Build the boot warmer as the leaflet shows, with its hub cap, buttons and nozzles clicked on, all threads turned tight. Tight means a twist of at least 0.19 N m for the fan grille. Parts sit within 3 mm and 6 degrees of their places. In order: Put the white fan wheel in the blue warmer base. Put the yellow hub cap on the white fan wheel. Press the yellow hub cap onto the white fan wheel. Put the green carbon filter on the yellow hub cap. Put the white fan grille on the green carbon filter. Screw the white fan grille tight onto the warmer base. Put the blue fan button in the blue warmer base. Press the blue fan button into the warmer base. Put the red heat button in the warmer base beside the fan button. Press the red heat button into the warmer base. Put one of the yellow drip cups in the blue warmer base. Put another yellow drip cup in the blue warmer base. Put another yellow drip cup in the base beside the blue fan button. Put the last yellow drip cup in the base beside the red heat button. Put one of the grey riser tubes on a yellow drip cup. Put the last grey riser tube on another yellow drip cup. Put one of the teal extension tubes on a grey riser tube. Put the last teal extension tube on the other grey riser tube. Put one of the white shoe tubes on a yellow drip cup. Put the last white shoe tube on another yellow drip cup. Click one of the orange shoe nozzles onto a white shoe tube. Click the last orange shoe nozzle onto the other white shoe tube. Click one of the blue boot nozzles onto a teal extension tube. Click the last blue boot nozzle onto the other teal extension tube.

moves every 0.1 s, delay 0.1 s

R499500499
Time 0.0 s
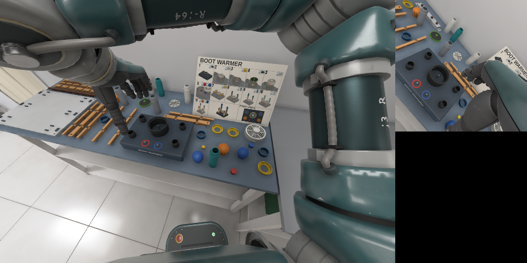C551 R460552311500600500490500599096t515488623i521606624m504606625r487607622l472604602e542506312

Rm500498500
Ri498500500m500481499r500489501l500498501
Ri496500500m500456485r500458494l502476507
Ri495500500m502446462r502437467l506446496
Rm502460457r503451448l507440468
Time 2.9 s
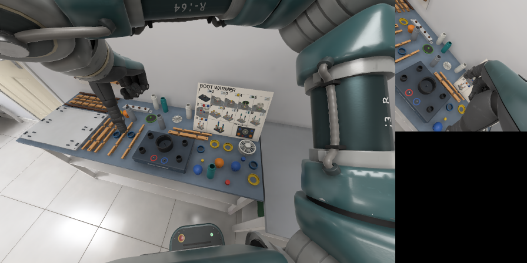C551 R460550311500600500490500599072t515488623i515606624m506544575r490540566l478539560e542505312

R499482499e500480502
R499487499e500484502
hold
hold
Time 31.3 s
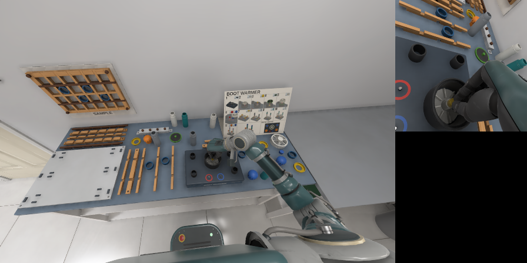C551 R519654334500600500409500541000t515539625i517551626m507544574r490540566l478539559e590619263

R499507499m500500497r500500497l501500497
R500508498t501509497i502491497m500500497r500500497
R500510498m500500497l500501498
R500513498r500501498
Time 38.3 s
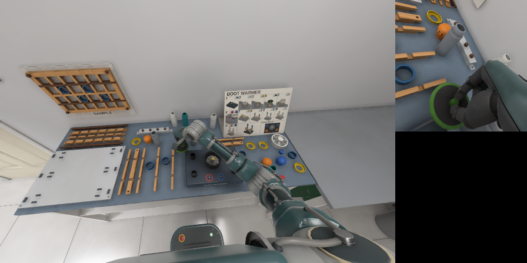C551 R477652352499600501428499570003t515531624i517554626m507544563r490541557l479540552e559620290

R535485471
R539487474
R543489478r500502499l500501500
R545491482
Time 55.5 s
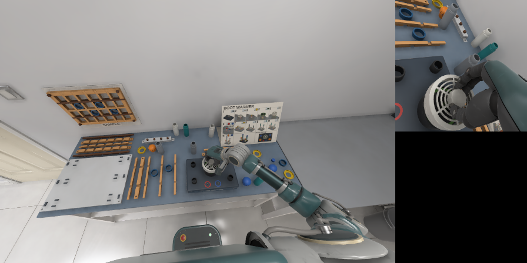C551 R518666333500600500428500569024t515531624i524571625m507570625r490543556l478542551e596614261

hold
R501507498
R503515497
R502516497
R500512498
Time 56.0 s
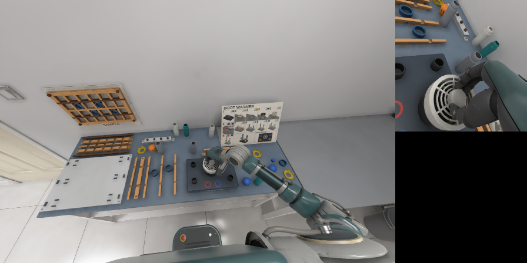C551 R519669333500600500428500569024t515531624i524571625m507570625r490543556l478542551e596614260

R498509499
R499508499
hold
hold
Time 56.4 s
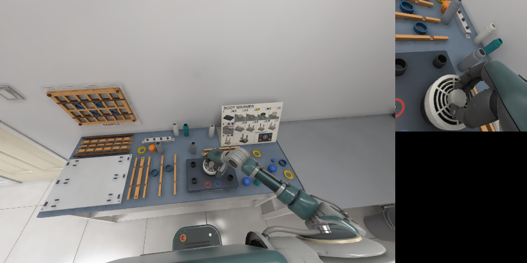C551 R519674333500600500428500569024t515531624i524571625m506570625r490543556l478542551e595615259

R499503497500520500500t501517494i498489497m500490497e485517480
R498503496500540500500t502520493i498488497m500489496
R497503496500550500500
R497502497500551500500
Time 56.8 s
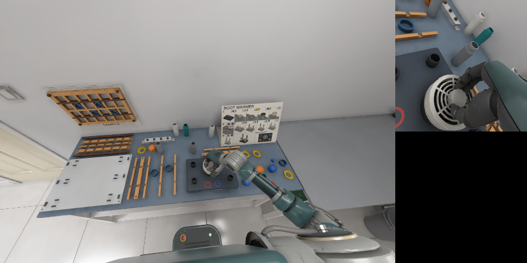C551 R519674333499600500448499585024t514532624i524571625m507570625r490543556l478542551e588622252

R498502497500552500500t504520493
R498502497500553499500e429525480
R498502497499552499500e447515502
R498501498499551499500e470506524
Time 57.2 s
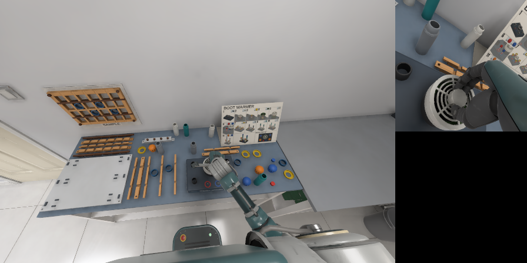C551 R519674333499600500508500600023t514532624i524571625m507570625r490543556l478542551e563635241

R498501498500544499500e484502532
R499500498500535499500
R499500498500520500500e484501510
hold
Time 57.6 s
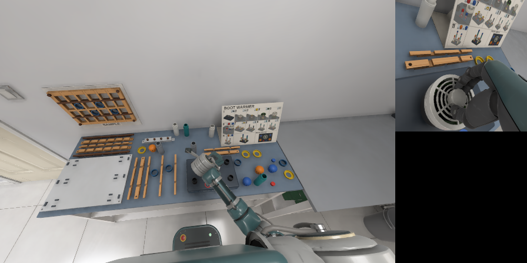C551 R518674333500600501570500571024t515532624i524571625m507570625r490543556l478542551e552637249

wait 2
Rt501510497i499494498m500494498
R500499498t499500500i500499500m500500501
Rt500499500i500501500m500501500
Rt500499500i500501500m500501500
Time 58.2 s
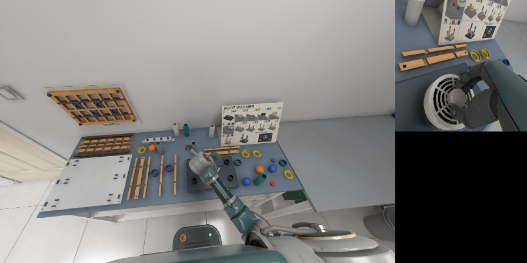C551 R518674333499600500575500566025t515531624i524572625m507571625r490543556l478542551e551637250

Rt500498500i500502500m500502500
Rt500498500i499502500m500503500
R499499499500493499500t500490500i499507500m500506500r500500503l500498503
R500500500500486499500t500490500i499505500r500499504l500499503
R500500501500482500500i500502500m499502500r500498507l501498506
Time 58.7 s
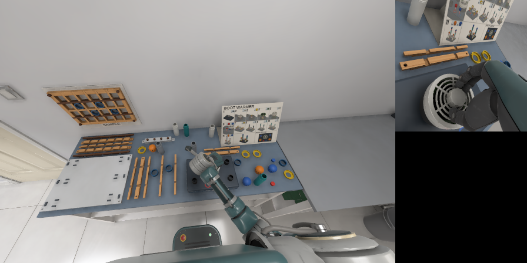C551 R519674333500600500571500571038t515524624i524578625m507577625r490542558l478541552e552637250

R500500501500481501500t500496500i500498500m499499500l500500504
R500499501500481500500i500497500r500500503
R500499500500479500500r500500502l500500502
R499500500500467500500m500499500r500500502e545486504
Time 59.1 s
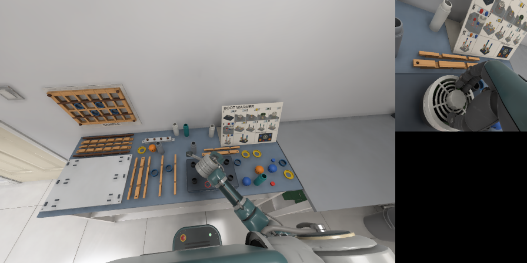C551 R519674334500600500550500587043t515518624i524577625m506577625r490541563l478540557e560635250

R500500500500453500500
R501500500500446500500r500500502l501500501
R500500499500444501500
R498500498500443501500l500499501e556452533
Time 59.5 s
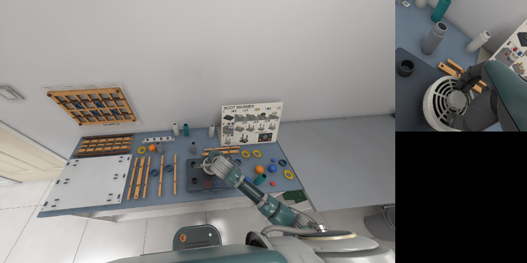C551 R519674334501600500486500599043t515518624i524576625m506576625r490541566l479540559e581627253

R498500498499444501500l500499501
R500500499499450501500i500499500
R500500500500455501500
R500500499500458500500
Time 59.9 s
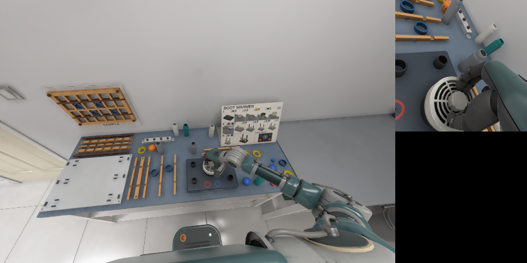C551 R518674333500600500427500569043t515518624i523576625m506575625r490541566l478539560e599608268

R500500499500459500500m500501500
R500500499499459500500
R499500499499454500500
R498500498499448500500
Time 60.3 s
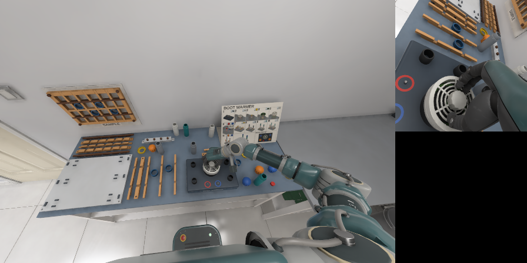C551 R519674333500600500400500509043t515518624i523576625m506576625r490541566l479539560e600600280

R498500498500445500500i501500500
R498500498500444500500e465500536
R499500499500443500500
R499499499500443500500
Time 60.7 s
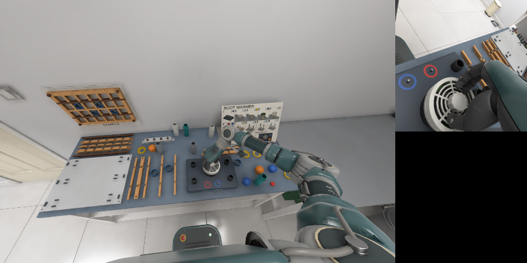C551 R518674333500600500416500445043t515518624i524576625m506576625r490541566l479539560e588601292

R499499499500449499500
R499499499500458499500e471492525
R499500499500472499500i499500500
hold
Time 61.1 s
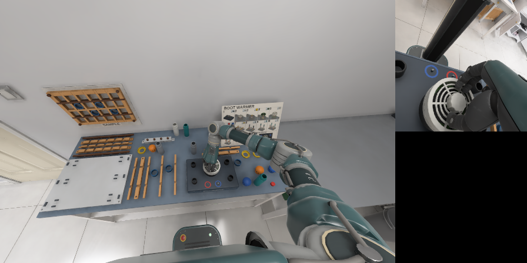C551 R519674333499600500478500402043t515518624i524576625m506576625r490541566l479539560e575599304

hold
hold
Rt500505500i500496500m500495500
hold
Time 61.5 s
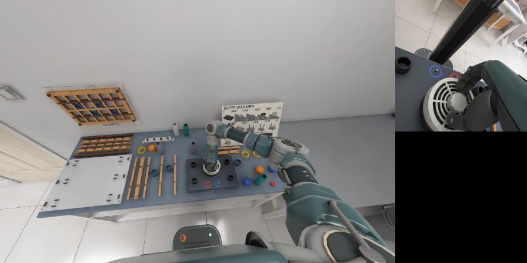C551 R519674333500600500483500401043t515518624i523576625m506576625r490541566l479539560e573598305

Ri500496500m500495500
Rt499504500i500496500m500495500
Ri500496500m500495500
Rt500504500i500496500m500495500
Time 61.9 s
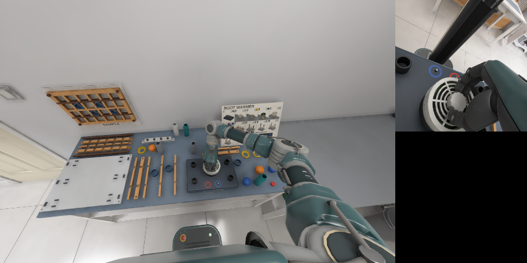C551 R519674333500600500483500401031t515523624i523570625m506569625r490541566l479539560e573598305

R499499499500499500500t500499500i500496500m500495500
Ri500496500m500495500
Ri500496500m500501500
Ri500495500m500501499
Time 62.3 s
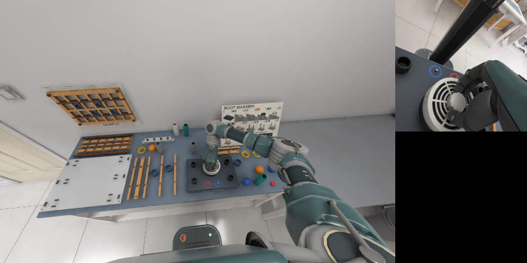C551 R519674333500600500484500401028t515522625i523566625m506565626r490541566l479539560e572598306

Rt500507499i500498499m500496498r500500499
Rt501513497i499496498m500492497r500500497l501500497
Rt501511498m500493499
Rt501512497i499494498m500493498r500500497
R499500499500513500500t501514497i499493498m500492497r500500497l501500497
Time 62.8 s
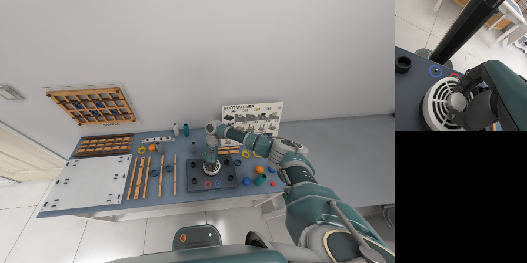C551 R519674333500600500484500401025t515524624i523565625m506565625r490541564l479539558e572598306

R500500499501533500500t501515496i499492498m500491497r500500497
R500500499501547500500t501516496r500500497l500500498e532503478
R500500499500551500500t501518495i499491497m499490496r500500497l500500498
R500501500500552500500t503521494i499491497m499488495l500500498
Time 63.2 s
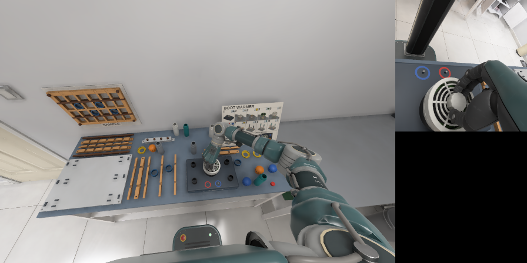C551 R519674333500600500441500419024t514525624i524564625m507565625r490540560l479539554e580599301

R500501500500552500500t504522494i498490497r500501497l500501498
R500500499501552500500e534496468
R501501499501553500500l500501499
R501501499501551500500t503521494r499501499l500501499
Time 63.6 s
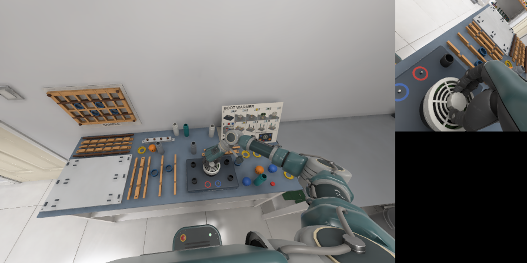C551 R518674333500600500404500471024t515525624i523564625m506564625r490541557l479540552e593599289

R500501498500548500500e518506468
R499501498500546500500e507523459
R499501498501546500500m499487495r500502499l500501499e494540448
R499501497501547500500e483545447
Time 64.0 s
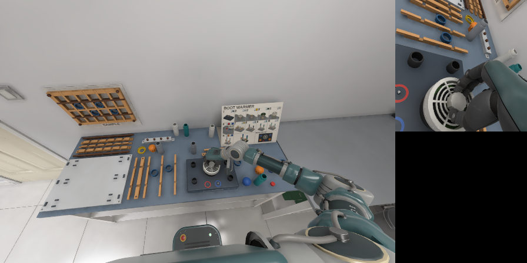C551 R518674334500600499408500538024t515525624i523564625m506564625r490542556l478541551e600602275

R500501497500550499500
R500501498500552499500
R500501498500553499500
R500501498500553499500
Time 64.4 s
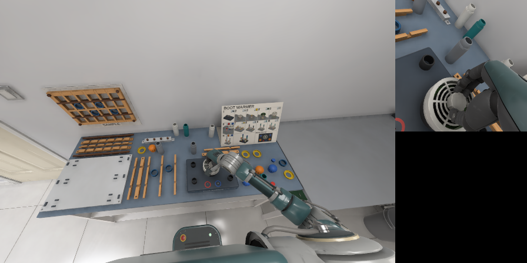C551 R518674334499600500461500592024t515526624i523564625m505565625r490544556l478542550e591620256

R500501497500553499500
R500501497500552499500
R499501497500552499500e435520495
R499501497499553499500e452511516
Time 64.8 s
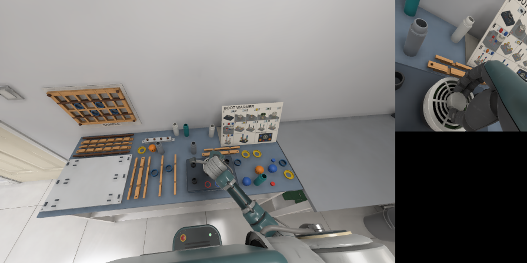C551 R519674334499600501533500594023t515526624i523564625m505564625r490544556l478542550e566634245

R499501497499553499500e462505528
R499501497499551499500
R499501497499543499500e455501517
R498501497499533499500
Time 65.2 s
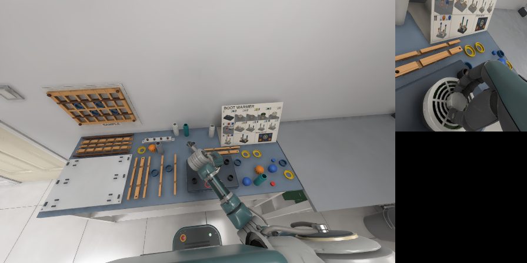C551 R519674334499600501587500549023t516525624i523564625m505564625r490544556l478542550e547637253

R498500497499518499500
hold
hold
R498500497500500500500t500515496i499492498m500491496
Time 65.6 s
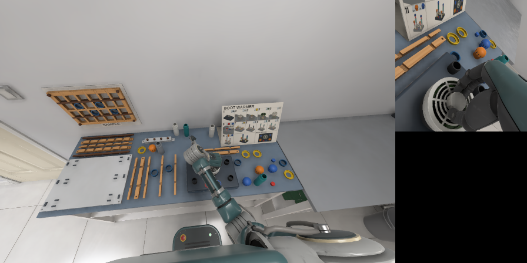C551 R519674334500600500596500528023t516525624i523564625m505564625r490544556l478542550e538637256

Rt500504499i500498499m500497499
R498499498t500499500i500501500m500501500
Rt500499500i500501500m500501500
Rt500498500i499501500m500501500
R499500498499496500500t500498500i499502500m500502500
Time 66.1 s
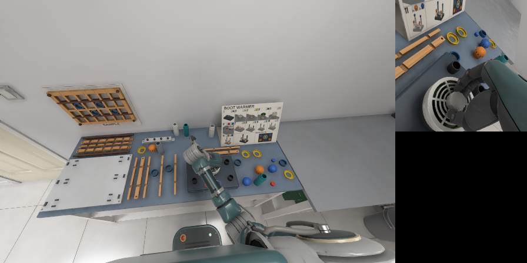C551 R519674334500600501596500527027t516524624i524567625m505566626r490544556l478542550e538637256

R499500499500478500500t500494500i500507500m500508500r500499502l500499501
R500500499500459500500t499494500i500509499m500511499r500498504l500499503e548500488
R500500498500448500500t499496500i500507500m501507500r500498507l501498506
R500500499500445500500t499499500i500503500r500499504l500499504
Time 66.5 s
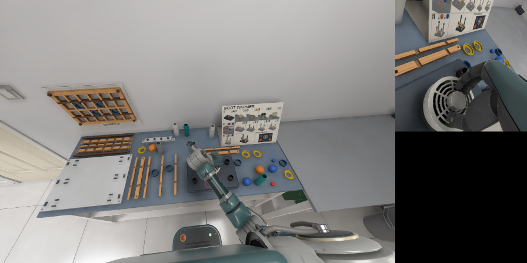C551 R520674334500600500579500561042t516518624i523575625m505575625r490542559l478541553e547637253

R499500499500445500500r500500504l500500502e569482497
R498499499500445500500r500500502l500500502
R498499499500445500500r500500502
R499499499500445501500r500500502
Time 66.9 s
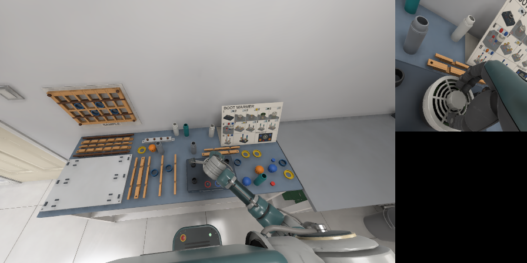C551 R519674334501600500514500599043t515518624i523576625m506576625r490541564l478540557e573631252

R499500499500445501500i500499500l501500502e558454528
R499500499500446501500r500499501
R500500500499450501500r500499501
R500500499499454501500i501500500l500499501
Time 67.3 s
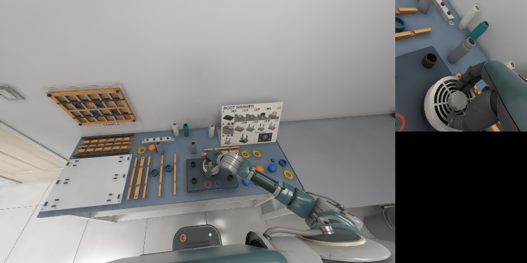C551 R518675334501600500441500581043t515518624i523576625m506576625r490541565l479540559e595614262

R500500499500456501500
R500500499500458500500i501500500m500501500
R500500500500460500500
R499500499499457500500
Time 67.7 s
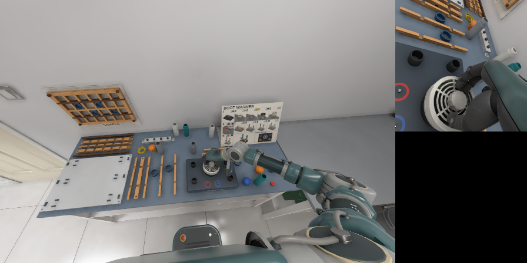C551 R518675333501600501408500539043t515518624i524576625m506575625r490540566l478539560e601600277

R498500499499453500500
R498500499499449500500i500499500
R498500499500447500500
R499500498500446500500
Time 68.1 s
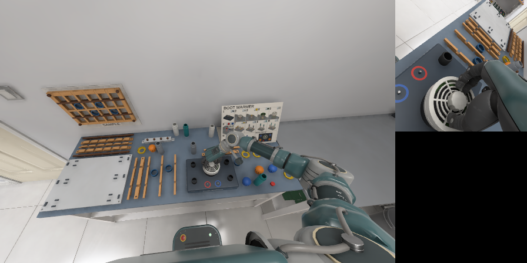C551 R518675334500600500406500467043t515518624i524576625m506576625r490540566l478539560e594600287

R499499498500445500500e463498534
R499499499500450500500
R499499500500459499500
R499500499500473499500
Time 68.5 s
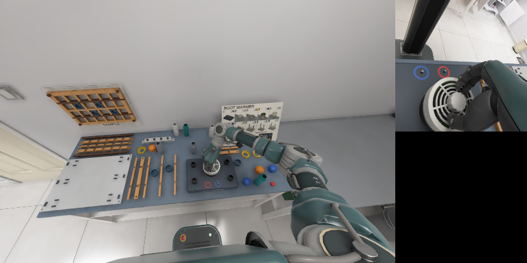C551 R519675333499600500451499413043t515518624i524575625m506576625r490540566l478539560e580599300

hold
R500500499
hold
Rm500499500
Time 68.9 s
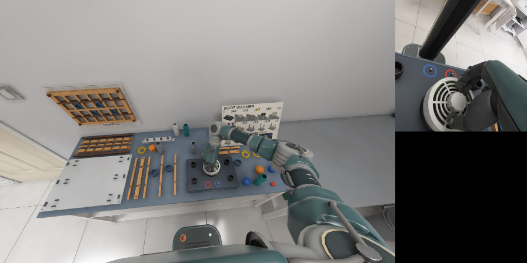C551 R519675333500600500467500406043t515518624i524575625m506576625r490540566l478539560e576599303

Rt500505500i500496500m500495500
hold
Ri500495500m500495500
Rt500504500i500496500m500495500
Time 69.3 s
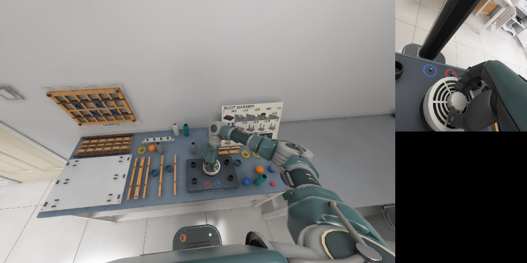C551 R519675333500600500466500406036t515521624i524572625m506572625r490540566l478539560e575599303

Ri500496500m500495500
Rt500504500i500496500m500495500
Rt500504500i500496500m500495500
Rt500499500i500496500m500500499
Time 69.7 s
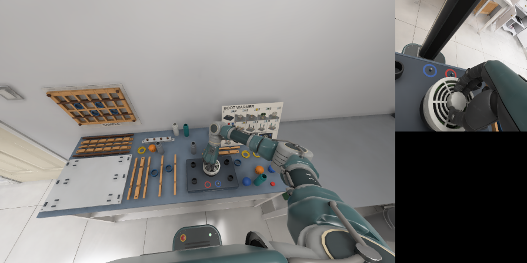C551 R519675333500600500466500406027t515524625i524566625m506566626r490540566l478539560e575599303

Rt500501500i499500500m500499500
Rt501515496i499494498m500493497r500500499l501501499
Rt502528491i498489496m499487495r500500497l501500497
Rt502526492l501500497
R499499498500513500500i498489497m500487495r500500497l501500497
R499500498500533500500r500500497l501500497e523501484
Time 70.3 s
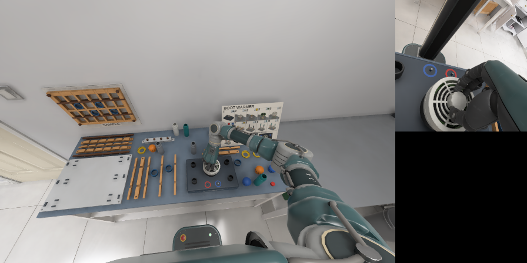C551 R519675333500600500465500406023t515526624i524565625m505565625r490540563l479539557e575599303

R499500498500549500500t503526491i498488496r500500497
R499500499500554500500t503528490i498487496m499486494r500500497l500500498
R500500499501555500500t504532488i498486495m499484493r500500497l500500498
R500500499501555500500t505534487i498484495m499483493l500501498
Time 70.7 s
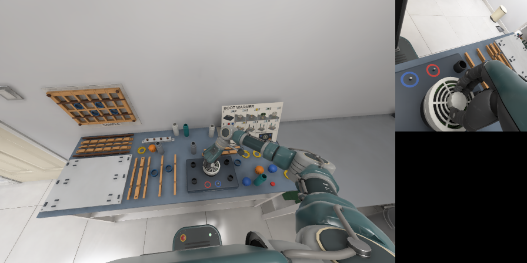C551 R518675333500600500415500448023t514527624i524565625m506565625r490540560l479539554e587600294

R500500499501552500500r500501498e530494471
R500500499500547501500l500501499
R500501499501543500500t506533486m499482492l500501499e517500476
R500501499501541500500i497484494r499501499
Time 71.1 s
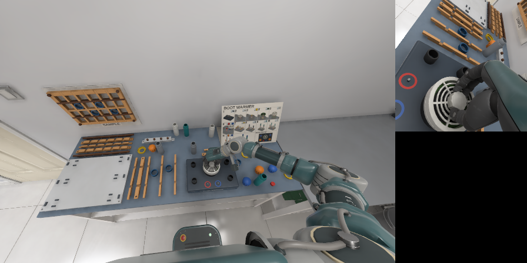C551 R518675333500600499401500516023t514527624i524565625m506566625r491541557l479540552e599598283

R499501498501541500500
R499501498500542500500
R498501498500545499500r500502499l500501499e488534465
R499501499500548499500
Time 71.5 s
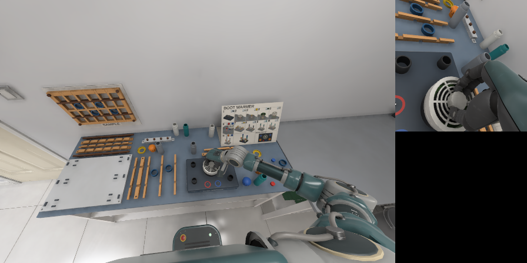C551 R518675333499600500426500568022t515528624i524565625m505565625r490541557l479541551e601603272

R499500499501552499500
R500500499501554499500
R500500499501556499500
R500500499500556499500
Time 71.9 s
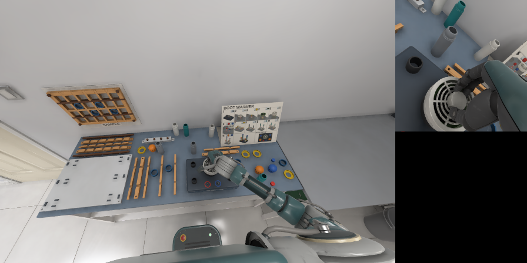C551 R518675334499600500481500598023t515528624i524565625m505565625r490543556l478542551e589621258

R500500499500555499500
R500500499500553499500e436523499
R500500498500546499500
R500500498499535499500
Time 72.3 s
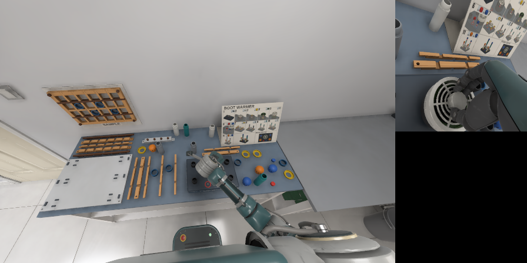C551 R519675334499600501554500584022t514527624i524565625m505566625r490543556l478542551e564634253

R501500497499520499500
hold
Rt512533487
hold
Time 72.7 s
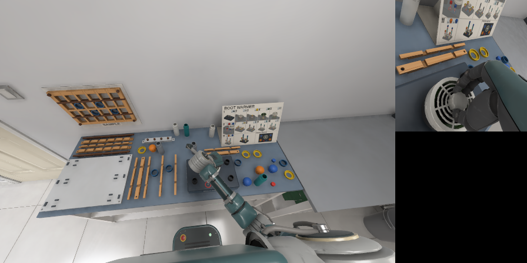C551 R519675334500600501578500562022t510528623i524563625m506566625r490543556l478542551e553636253

R501500497499503500500
R501500497499509500500
R501500497499514500500t513533487
R501500496499511499500
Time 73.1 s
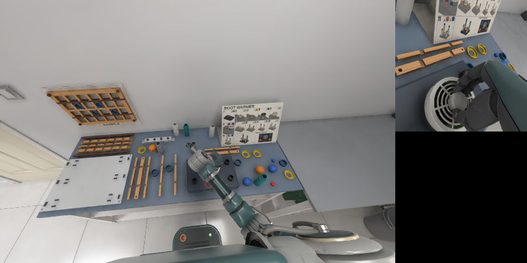C551 R519675334499600501582500557022t510528624i524564625m506566625r490543556l478542551e551636254

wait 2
R501500497t514531487m500482492
Rt507516496i498493498m500491497
R501499497t499500500i499500500m500501500
Rt500499500i500501500
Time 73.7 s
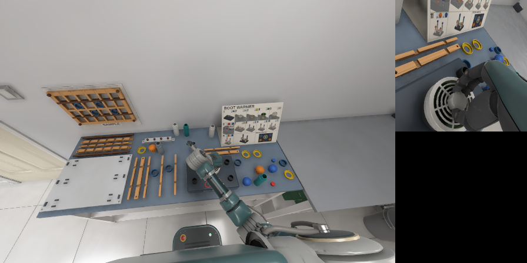C551 R519675334500600500586500551022t511527624i525564625m505566625r490543556l478542551e548637254

R500499497500501500500t500499500i500502500m500502500
Rt500499500i500501500m500503500
R499498499t500498500i500502500m500504500
R500489500t502492500i499509500m500508500r500500503l500499501
